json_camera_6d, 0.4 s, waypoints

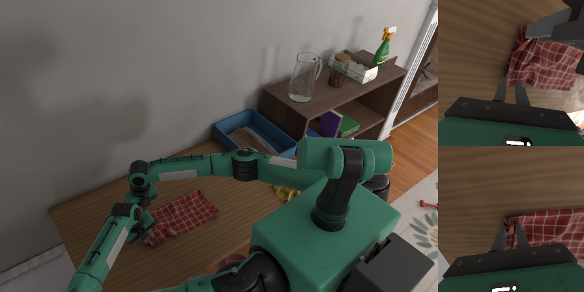R -296 258 1369, -9 79 61, 77 -33 54, 22. L -258 330 1294, 18 56 81, 76 -60 25, 19. Base. Camera 1158, 4 -75 -66
{"right": {"position": [-0.296, 0.258, 1.369], "rotation": [-0.630, -0.523, 0.575, 0.771, -0.330, 0.545], "gripper": 0.022}, "left": {"position": [-0.258, 0.330, 1.294], "rotation": [-0.628, -0.567, 0.533, 0.757, -0.604, 0.249], "gripper": 0.019}, "base": [0.000, 0.000, 0.000]}

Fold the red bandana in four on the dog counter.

{"right": {"position": [-0.282, 0.228, 1.354], "rotation": [-0.623, -0.526, 0.579, 0.776, -0.327, 0.539], "gripper": 0.026}, "left": {"position": [-0.231, 0.297, 1.277], "rotation": [-0.624, -0.557, 0.548, 0.779, -0.497, 0.382], "gripper": 0.026}, "base": [0.000, 0.000, 0.000]}
